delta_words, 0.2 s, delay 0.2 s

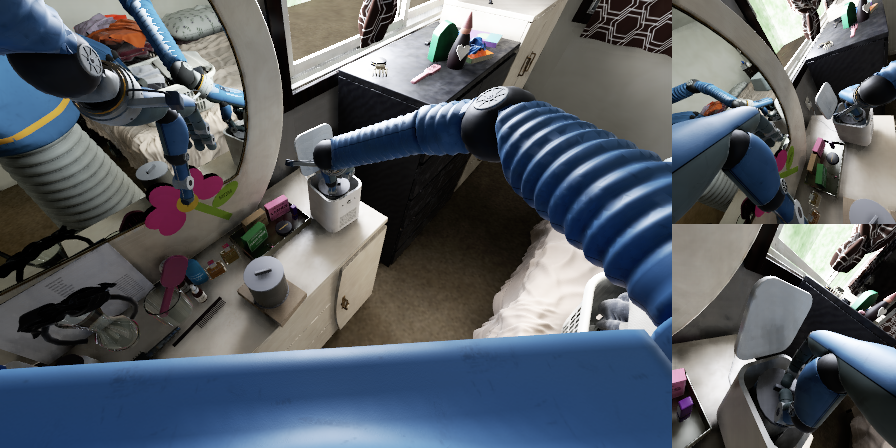R -2 726 779, 3 99 10, 25 -10 96, 0, tips 30 60 175, 34 88 178, 11 72 101, -19 68 90. L -319 418 509, 0 100 0, 6 0 -100, 154, tips 26 17 196, 37 -167 198, 7 -168 200, -22 -169 194. Camera 1696, 0 78 63, 100 0 0

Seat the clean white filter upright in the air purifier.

R right 1 down 4 tipaway 0t501509497i501491496m500500500r500499501 L right 0
